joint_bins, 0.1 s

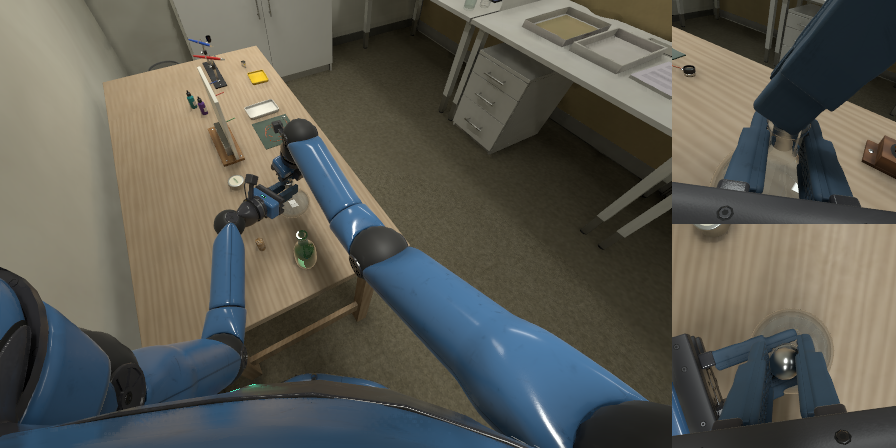R joints -35 53 46 6 -75 164, 660 217 143, 28 32 -91, 77 -64 1, 23. L joints 15 8 87 65 -49 111, 660 215 100, 84 -48 -25, -50 -87 0, 26. Torso joints 652. Camera 100 8 765, 55 7 -83, 12 -99 0

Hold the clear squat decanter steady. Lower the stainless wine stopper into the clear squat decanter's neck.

128 128 128 128 128 128 124 128 128 128 128 128 128 152 128
